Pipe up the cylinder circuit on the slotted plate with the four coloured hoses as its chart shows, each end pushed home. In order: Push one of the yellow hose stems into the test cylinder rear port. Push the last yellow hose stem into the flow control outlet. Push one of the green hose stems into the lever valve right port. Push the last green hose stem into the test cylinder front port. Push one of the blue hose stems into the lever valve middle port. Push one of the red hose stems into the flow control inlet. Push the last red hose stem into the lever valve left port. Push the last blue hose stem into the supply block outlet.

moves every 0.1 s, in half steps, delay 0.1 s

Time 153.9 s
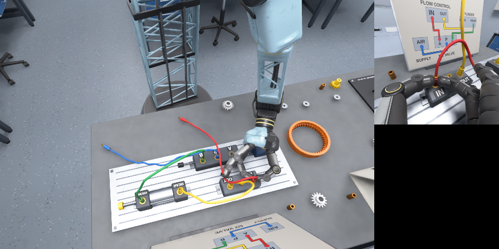C560 R551679299475537410403496525004t500484660i530595676m500511662r470595676e533543355

Rt500496497i500525485m500504496r500517491
R500500502502498500500t500491500i500521487m500511498r500526483
R500500502500492498500t500490500i500518486m500512499r500521484
R499500504500484498500t500493500i500514488m500510501r500516487
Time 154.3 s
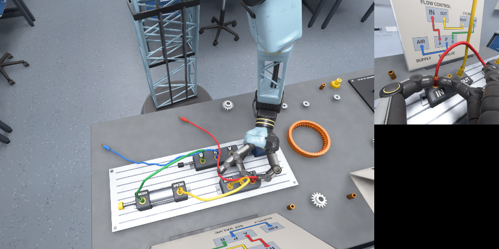C560 R552678299476537411403496525010t500481658i530616664m500515659r470613667e532543355

R496498511500476500500t500497499i500512489m500504500r500513488
R498492521500470500500t500500499i500508492m500501500r500511489
R501484526500470498500i500503497m500499500r500505495
R501476526500472498500r500497503
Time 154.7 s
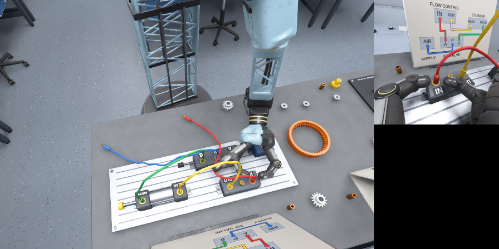C560 R552678302490538408400496509025t500475658i530629652m500524660r470630652e531540355

R502470522500476500500i500502498r500494506
R501468514500482500500i500499500r500494506
R500478508i500498502
Ri500497503
